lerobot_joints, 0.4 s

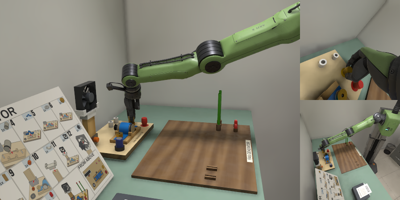R joints 40 52 26 -80 87, 351 -739 54, -3 2 -100, -61 -79 0, 17, tips 14 30 124, 24 62 126, 6 61 125, -10 41 58. Torso joints 756. Base. Camera 998 148 428, -62 -74 -27, -76 65 -3
{"j1.pos": 40.4, "j2.pos": 52.4, "j3.pos": 26.2, "j4.pos": -80.5, "j5.pos": 86.9, "grip.pos": 17, "thumb_x.pos": 14.3, "thumb_y.pos": 29.9, "thumb_z.pos": 124.3, "index_x.pos": 24.2, "index_y.pos": 61.7, "index_z.pos": 125.7, "middle_x.pos": 5.8, "middle_y.pos": 61.2, "middle_z.pos": 124.6, "ring_x.pos": -9.8, "ring_y.pos": 41.0, "ring_z.pos": 58.0, "t1.pos": 755.9, "forward.pos": 0.0, "left.pos": 0.0, "turn_left.pos": 0.0}

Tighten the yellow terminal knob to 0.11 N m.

{"j1.pos": 37.0, "j2.pos": 51.3, "j3.pos": 31.0, "j4.pos": -86.4, "j5.pos": 116.5, "grip.pos": 2, "thumb_x.pos": 18.2, "thumb_y.pos": 47.9, "thumb_z.pos": 118.8, "index_x.pos": 22.4, "index_y.pos": 52.6, "index_z.pos": 122.5, "middle_x.pos": 5.7, "middle_y.pos": 54.7, "middle_z.pos": 122.2, "ring_x.pos": -9.7, "ring_y.pos": 41.6, "ring_z.pos": 56.9, "t1.pos": 755.9, "forward.pos": 0.0, "left.pos": 0.0, "turn_left.pos": 0.0}
